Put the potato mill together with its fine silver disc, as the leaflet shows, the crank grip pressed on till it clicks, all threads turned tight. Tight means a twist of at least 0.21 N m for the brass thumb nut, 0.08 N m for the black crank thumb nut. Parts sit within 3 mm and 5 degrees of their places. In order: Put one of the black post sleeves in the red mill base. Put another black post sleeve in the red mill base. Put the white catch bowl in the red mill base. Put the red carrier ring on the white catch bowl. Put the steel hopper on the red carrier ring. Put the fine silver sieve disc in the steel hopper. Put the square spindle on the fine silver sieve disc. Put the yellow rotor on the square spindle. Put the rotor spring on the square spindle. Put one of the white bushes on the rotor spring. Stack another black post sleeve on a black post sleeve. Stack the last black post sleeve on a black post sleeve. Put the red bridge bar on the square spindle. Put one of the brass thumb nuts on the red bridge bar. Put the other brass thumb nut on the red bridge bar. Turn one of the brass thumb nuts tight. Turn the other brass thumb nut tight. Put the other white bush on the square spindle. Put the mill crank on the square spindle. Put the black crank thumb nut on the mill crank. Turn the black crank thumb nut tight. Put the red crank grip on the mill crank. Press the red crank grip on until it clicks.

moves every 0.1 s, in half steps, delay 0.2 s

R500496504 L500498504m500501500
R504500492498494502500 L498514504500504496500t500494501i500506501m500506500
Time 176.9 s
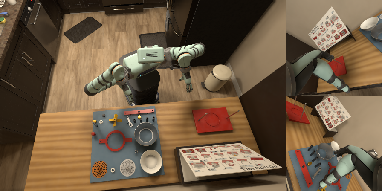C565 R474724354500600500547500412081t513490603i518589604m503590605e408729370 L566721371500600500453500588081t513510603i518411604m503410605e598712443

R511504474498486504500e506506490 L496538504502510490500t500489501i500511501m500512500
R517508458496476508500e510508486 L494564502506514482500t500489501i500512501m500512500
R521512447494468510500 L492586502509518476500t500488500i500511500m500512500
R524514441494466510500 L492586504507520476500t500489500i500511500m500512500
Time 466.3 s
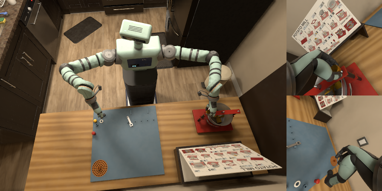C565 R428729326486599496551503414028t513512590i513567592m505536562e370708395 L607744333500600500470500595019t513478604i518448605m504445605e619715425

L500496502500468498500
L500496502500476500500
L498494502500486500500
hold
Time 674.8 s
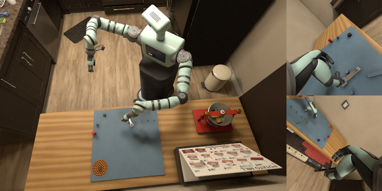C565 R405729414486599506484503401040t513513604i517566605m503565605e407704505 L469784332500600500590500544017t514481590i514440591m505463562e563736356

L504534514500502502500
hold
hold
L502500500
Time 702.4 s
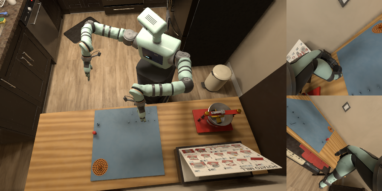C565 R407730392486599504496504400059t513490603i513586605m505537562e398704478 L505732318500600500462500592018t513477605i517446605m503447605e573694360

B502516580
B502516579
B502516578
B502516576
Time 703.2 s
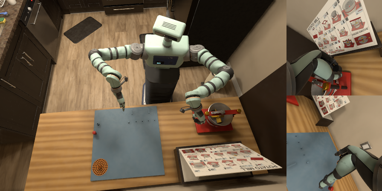C565 R470729338485599497542504409059t513490603i513586605m505537562e422704411 L591732317500600500424500565018t513477605i517446605m503447605e632694385

B501510551
B501509543
B501507534
B501505526
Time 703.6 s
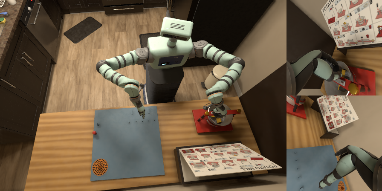C565 R498729327486599495557504418059t513490603i513586605m505537562e437704393 L620732327500600500414500551018t513477605i517446605m503447605e648694400

B501503517
B500501508
hold
hold
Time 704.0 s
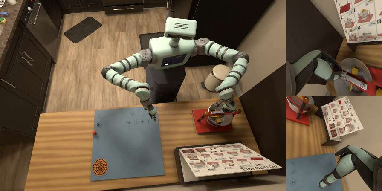C565 R510729324486599494563504422059t513490603i513586605m505537562e443704386 L632732332500600500410500545018t513477605i517446605m503447605e653694405

hold
hold
hold
R524500503504500492500t500504501i500495500 L516508510500498500500
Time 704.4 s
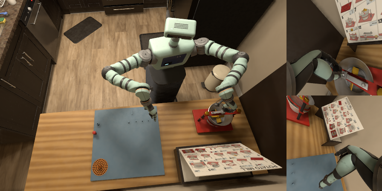C565 R509729324487599494563503422059t513490603i513586605m505537562e442704386 L631732333500600500410500545018t513477605i517446605m503447605e653694405

R548502503510500484500t500509501i500490500 L526518519500496500500
R568504504517502476500t500513501i500489500 L520530515
R582508502519502470500t500513500 L508538508
R588510502521502469500t500511500i500492499 L504524504
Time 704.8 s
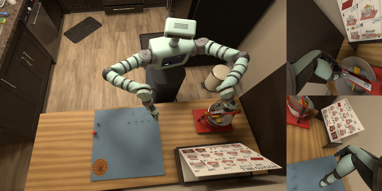C565 R516730324495600499563503422049t513496605i513578606m505537562e446705382 L635735335500600500410500543018t513477605i517446605m503447605e656696407

R588510502521502469500t500511500i500488500 L500506502
R588510504519502466500t500512500i500488500
R588510504519502466500t500510500i500489500
R588510504519502466500t500509500i500495500
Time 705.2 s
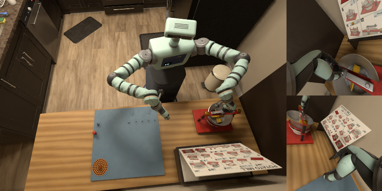C565 R536733325518597515562501421029t513510605i513566605m505537562e454710373 L635740335500600500410500543018t513477605i517446605m503447605e657698407

R588510504519502468500t500498500i500499500
R588512502521502469500t500503499i500494499m500500499
R588512502521502467500t500502500i500498500m500500501
R588514502519502466500t500503500i500498500m500499500
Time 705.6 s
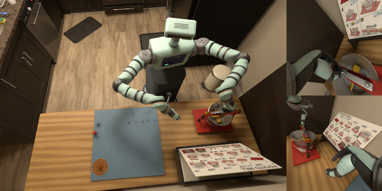C565 R557736325541586529560499420019t513517605i513560605m505537562e463717366 L635740335500600500410500543018t513477605i517446605m503447605e657698407

R588512504519502466500t500507499i500495499m500500499
R588512504519502466500t500501500i500499500m499500500e555546479
R588514504519502468500i500502500m500501500 Lt500489497i500507498m501501499
R590514504519502468500m500500501
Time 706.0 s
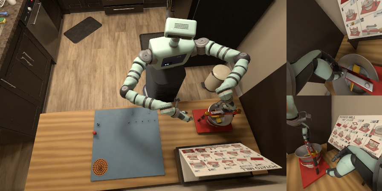C565 R579739326562565543559496419010t513523604i513554605m505536562e474727361 L635740335500600500410500543018t513477605i517446605m503447605e657697407

R590514504521502467500t500499500
R588514506519504468500
R586516510517504472500
R570516518511502480500
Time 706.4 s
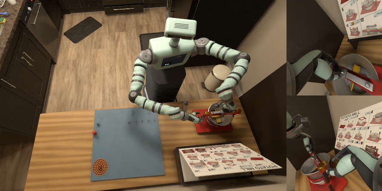C565 R600742327576542550557496418014t513521604i513558605m505536563e489739359 L635740335500600500410500543018t512477604i518445605m504446605e657697407

R549512523
R524506517
Lt503490498i499508498
R498496502500500498500
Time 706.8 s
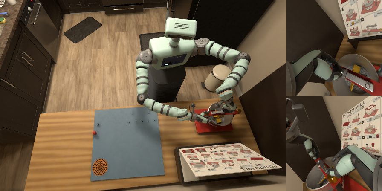C565 R612745330579533552556495417014t513521604i513558605m505536563e498744359 L635740335500600500410500543018t512477604i518445605m504446605e657697407

hold
hold
hold
hold
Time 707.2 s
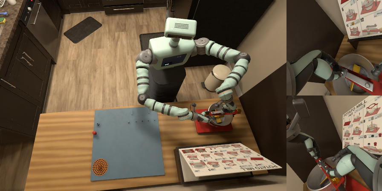C565 R611745330579532552556495417014t513521604i513558605m505536563e499744359 L635740335500600500410500543019t513477605i517445606m504446605e657697407

hold
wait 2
R508496510500500508500t500503500i500497500 L496504506
R518496516500498516500t500504500m500500499 L494510508
R521498521498496516500t500502500i500499500m500500499 L496508508
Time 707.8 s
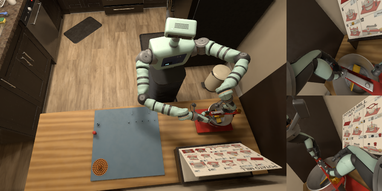C565 R613745331578535552557497418012t513522604i513557605m505536563e499743359 L635741335500600500410500543019t513477605i517445606m504446605e657698407

R522500519498498510500t500501500i500499500m500501500
R518502516t500505499i500495499m500500499
R512504514500500502500t499500500i499500500m500500501
R506500508t500504499i500497499m500499500 L496496502
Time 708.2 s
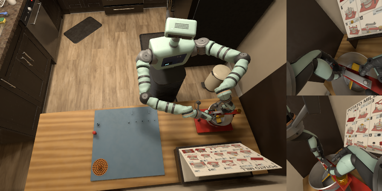C565 R617746334575540553558500418007t513525604i513554605m505537562e503738358 L635742336500600500410500543019t513477605i517445606m504446605e657698407

Rt500498501i500501501m500500501
hold
hold
Rt500499500
hold
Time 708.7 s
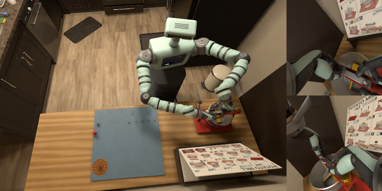C565 R618746334574541553558500418009t513524605i513555606m505537562e504738358 L634742336500600500410500543019t513477605i517445606m504446605e657698407

L498496502
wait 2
L498500502
L498502502
L498504502
L498504504
L498502504
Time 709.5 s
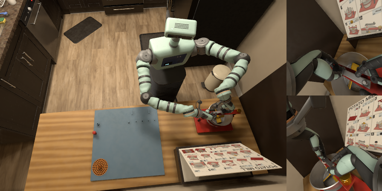C565 R618746334574541553558500418009t513524605i513555606m505537562e504738358 L634743335500600500410500543019t513477605i517445606m504446605e657698407

hold
hold
L498500502
L498504502498508500500
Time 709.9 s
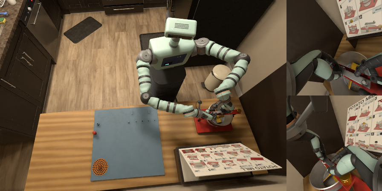C565 R618746334574541553558500418009t513524605i513555606m505537562e504738358 L634743336500600500410500543019t513477605i517445606m504446605e657699407

L498502502500546502500
L498500504500586502500
L500500504500604500500
L498498504500608500500
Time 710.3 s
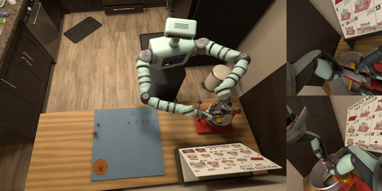C565 R618746334574541553558500418009t513524605i513555606m505537562e504738358 L634744335499600500423499563019t513476605i517445606m504446605e665705411

L498498502500610500500
L498498502498604502500
L498498502498564502500t501490497i500509497m499501500
hold
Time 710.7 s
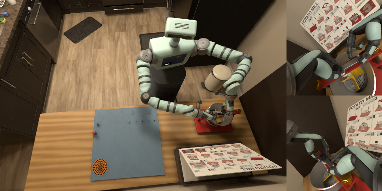C565 R618746334574541553558500418009t513524605i513555606m505537562e504738358 L634744336500600501493499600019t514476605i517445606m504446604e675716420

R496496504 L496498502500504500500
hold
hold
R500498500500496500500t500503500i500496500 L498498504500538500500t501492498i500506498
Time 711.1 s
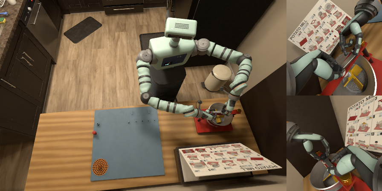C565 R618746334574541553558500418009t513524605i513555606m505537562e504738358 L634744336500600500512500599018t513477604i518445605m503446605e675717421

R500498496500492500500t500505500i500494500 L496498504500576500500t500497499i500502499
R502498494500492500500t500505500 L498498502500586500500t500501500i500501500m500501500
R502498496500492500500t500502500i500498500 L498496502500588500500i500501500m500501500
R500498496500492500500t501510497i502489496m500500499 L498496502500590500500m500500499
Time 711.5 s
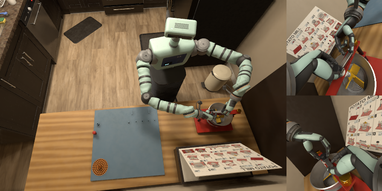C565 R618746334572541556561500421005t513527605i513551606m505537562e506740359 L634744336500600500546500589019t513477604i518444605m503446605e675721419

R500498496500492498500t502520491i504480490m500500497 L496498502500590500500t500499500m500500499
Rt503524488i505477487 L496498502500590500500
Rt502516492i503486492m500500497 L496496502498582500500t500498500m500500501
Rt503517492i503485492m500500497 L496496504498552498500i500502500
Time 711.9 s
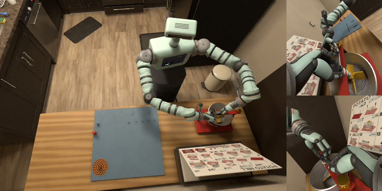C565 R619747332569540560566500424000t513535602i515540602m505537561e510742360 L635745336499600501592500540021t513478604i518443605m503445604e666724409

Rt503497502i499505502m500500502
Rt504503500i500499500m500500501 L498496504t500497500i500502500
Rt505507498i501495498m500500498
Rt503496502i499506502m500500502 Lt500497499m501502499
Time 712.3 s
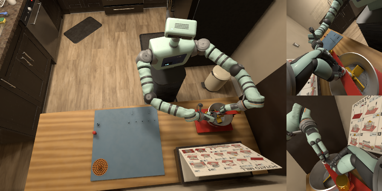C565 R619747333569540560565500424000t510534602i515542603m505537560e510741360 L634744336500600500600500509021t513478605i518444606m503445605e662723404

Rm500500503 Lt500499499i499500499m501500499
L498496502500498500500t500505499i499495499m501494499
Ri499503501 L498496504500494500500t499506499i499493499m500492499
L498496504500486500500m500493500
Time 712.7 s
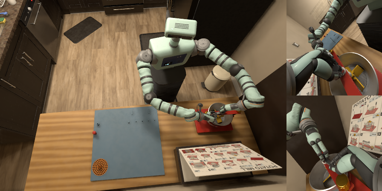C565 R619747332569540560565500424000t512532604i514546605m505537561e510741360 L634745336500600500600500510021t513478604i517444605m503444605e662722404

L498498504500472500500t500503500i501497500m500497501
L498498504500442500500m500500501
L498496502500414500500t500500501
L498496502500402500500
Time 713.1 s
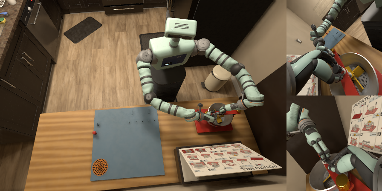C565 R619747332569540560565500424000t513531604i513548605m505537562e510741360 L634745336500600501594499535034t513484604i518438605m503437605e667724409

L498496504500398500500
L498496502498398500500
R496498502 L496496500498400500500
L496498500500400500500
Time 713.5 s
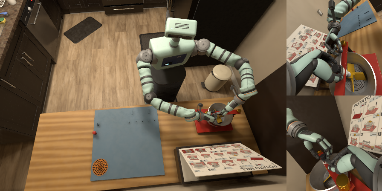C565 R619747333569540560565500424000t513531604i513548605m505537562e510741360 L635744336500600501544499590033t513483605i518438605m503438605e675720420

L498498502500400500500
L498496502498398500500
L498494500498398500500
L496494500500398500500
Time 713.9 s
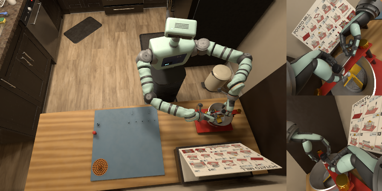C565 R619747333569540560565500424000t513531604i513548605m505537562e510742360 L635745336500600501479499598033t513483605i518438605m503438605e672711418

L496496502502398500500
L498496502502398498500
L498496502500406498500
L498494502500442498500
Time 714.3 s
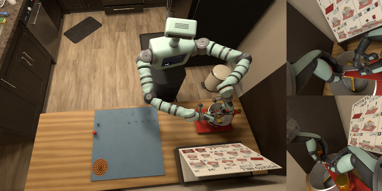C565 R619747333569540560565500424000t513531604i513548605m505537562e510742360 L635745336499600500411499546033t513483605i518438605m503438605e659700408

L498494504500478498500
hold
hold
hold
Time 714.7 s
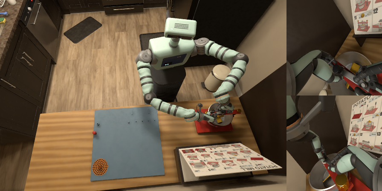C565 R619747332569540560565500424000t513531604i513548605m505537562e510742360 L635744336500600499402500521033t513483605i518438605m503438605e652695404

hold
hold
L496498502
hold
hold
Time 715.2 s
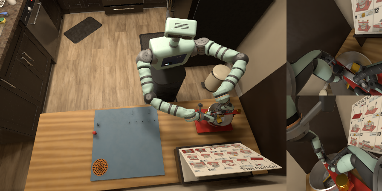C565 R619747332569540560565500424000t513531604i513548605m505537562e510742360 L635744336500600500402500522033t513483605i518438605m503438605e652695404

hold
L498498502500502500500t500494500i500504501m500505500
L498498502500506500500
L500496502500514500500i500504500m500505500
L500496504500528500500t500495499i500504499m500502500
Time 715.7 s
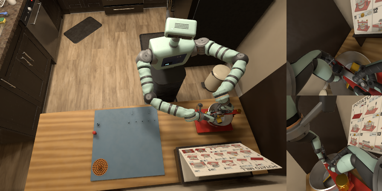C565 R619747332569540560565500424000t513531604i513548605m505537562e510742360 L634745335500600500403500524026t513480605i518440606m503441605e652696404

L500498504500558500500t501482494i499513496m500506498
L500498502500586502500t500496499i500503500m500501500
L500496502500598502500t501486495i499511497m500505498
L500496502500602500500t502475490i499519494m500508497
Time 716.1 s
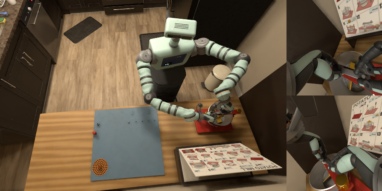C565 R619747332569540560565500424000t513530604i513548605m505537562e510742360 L634745335500600500421500561018t513475604i518443605m503445605e662702410

L500496502500602500500t502474489i499520493
L498496502500602502500t502477491i500519493m501508497
L496496502500602502500t500482493i500516495m501506498
Rt500503499 L494496502498602502500t498488496i500513496m502503499
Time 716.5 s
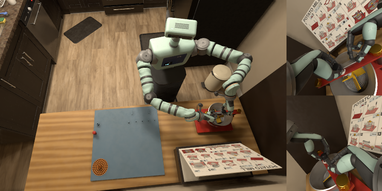C565 R619747333569541560565500424001t513529605i513548605m505537562e510742360 L635745336500600501496499600015t515473603i518442605m502447604e673713419

Rt500501500 L494496500498602502500t498492498i499510498m501501500e498548488
L494496500500602500500t498495499i499507498m501501500
L496496502500602500500t499496499i499505499m501500500
L496496502500602500500t500497499i499504499
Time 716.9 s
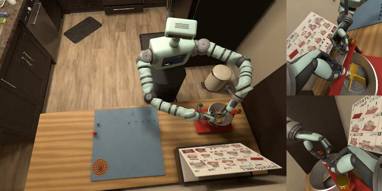C565 R619747333569540560565500424000t513530605i513548605m505537562e509742360 L635745335500600501559500581018t512475604i518443605m503446605e674722418

L496496502498602500500t501498499i500503499
L494496502498594500500t501498500m499500500
L494496502498560498500t500498500
Lt500493499i500505499m500501500
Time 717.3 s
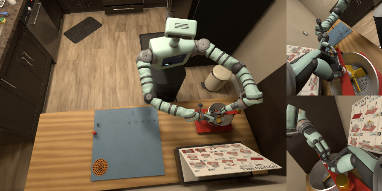C565 R619747332569540560565500424000t513530605i513548605m505537562e509742360 L634745335498600500599502513020t513477604i518444605m503445605e663723405

Lt500490497m500502499
Rt500501499 Lt500491498
Lt501494498i499503499
Rt500501500 Lt500496499m500501500
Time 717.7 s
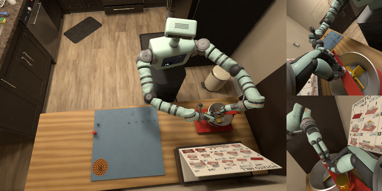C565 R619747333569540560565500424000t513530604i513548605m505537562e509742360 L635745335500600500600500509018t512476604i518444605m503446605e661723404

Lt500498500i500501500
L498496504500496500500t500499500i501500500m500499500
L498496504500488500500t500501500i501499500
L498498502500478500500i500498500m500498500
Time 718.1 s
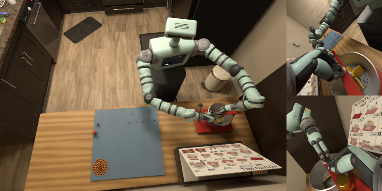C565 R619747333569540560565500424000t513531605i513548605m505537562e510742360 L635745335500600500599500512020t512477605i518443605m503445605e661723404

L498498502500452500500t500502500i500497500m500497500
L498498504502420500500t500503500i500496500m500495500
L498496504500404500500t500506500m500495500
L498496504500400500500i500498500m500496500
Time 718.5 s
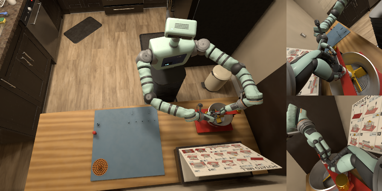C565 R619747332569540560565500424000t513531605i513548605m505537562e509742360 L635745335500600501589499546026t512480605i518441605m503442605e669724411

L498496504500400500500t501503500
L496496502498400500500i499499500
L496498502498400500500
L498496502500398500500
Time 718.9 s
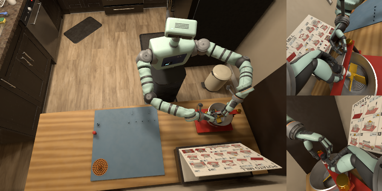C565 R619747333569540560565500424000t513531605i513548605m505537562e510742360 L635745335500600500522500597033t513484605i518438605m503438605e675718420

L498496502500398500500
L496496500500398500500
L496496500500398500500
L498496502500398498500
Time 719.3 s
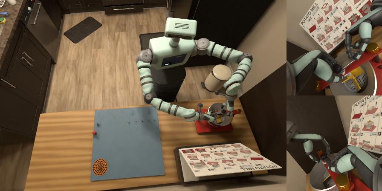C565 R619747333569540560565500424000t513531605i513548605m505537562e510742360 L635745335499600500457499590033t513484605i517438605m503438605e670709416

L496494502500398498500
L496494502500400498500
L496494504500428498500
L498494504500470498500
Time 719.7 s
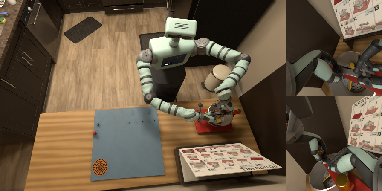C565 R619747332569540560565500424000t513531605i513548605m505537562e510742360 L635745335499600499406500535033t513484605i517438605m503438605e656698406

L500496504502494500500
hold
hold
hold
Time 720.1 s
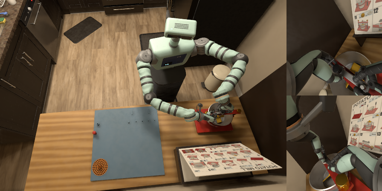C565 R619747333569540560565500424000t513531605i513548605m505537562e510742360 L635745336500600500402500522033t513484605i517438605m503438605e652696404

L496496500500502500500t500495500i500504500m500504500
L496496502500506500500t500494500
L498498502500514500500i500504500m500504500
L500498504500528500500t500499500i501500500m501500500
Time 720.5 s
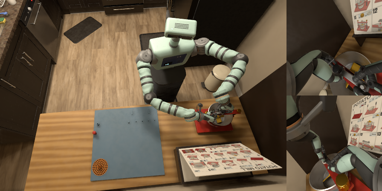C565 R619747332569540560565500424000t513531605i513548605m505537562e510742360 L634745335500600500403500525026t513480605i517441605m503442605e652696404

L500498504500558500500t501488497i500508498m501504499
L500498502500586502500t500498500i500502500m500502500
L502496502500598502500t501488497i500507498m500503499
L500496504498602500500t502473488i499518493m500508497
